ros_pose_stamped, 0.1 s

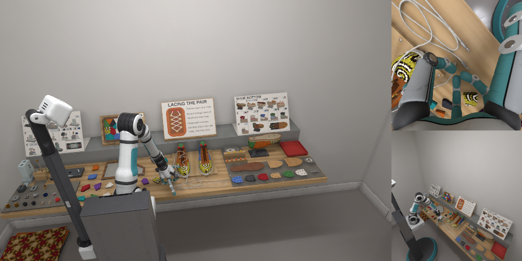R 434 -198 41, 13 -28 -95, 23 94 -25, 13, tips 0 -15 133, 110 -36 131, 9 12 133, -9 12 133, -109 -35 132. Base. Camera -833 -279 1203, 85 -6 -53, -10 -99 -5
pose: {position: {x: 0.4340, y: -0.1979, z: 0.0406}, orientation: {x: 0.104, y: 0.982, z: -0.134, w: 0.082}}
gripper: {position: 0.0133}
thumb: {thumb_x: 0.0000, thumb_y: -0.0146, thumb_z: 0.1325}
index: {index_x: 0.1104, index_y: -0.0357, index_z: 0.1311}
middle: {middle_x: 0.0088, middle_y: 0.0118, middle_z: 0.1332}
ring: {ring_x: -0.0090, ring_y: 0.0116, ring_z: 0.1331}
little: {little_x: -0.1091, little_y: -0.0353, little_z: 0.1323}
base: {forward: 0.0000, left: 0.0000, turn_left: 0.000}

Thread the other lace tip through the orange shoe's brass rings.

pose: {position: {x: 0.4309, y: -0.1975, z: 0.0418}, orientation: {x: 0.224, y: 0.966, z: -0.100, w: 0.087}}
gripper: {position: 0.0135}
thumb: {thumb_x: 0.0000, thumb_y: -0.0145, thumb_z: 0.1325}
index: {index_x: 0.1115, index_y: -0.0360, index_z: 0.1300}
middle: {middle_x: 0.0088, middle_y: 0.0116, middle_z: 0.1331}
ring: {ring_x: -0.0092, ring_y: 0.0115, ring_z: 0.1326}
little: {little_x: -0.1117, little_y: -0.0362, little_z: 0.1300}
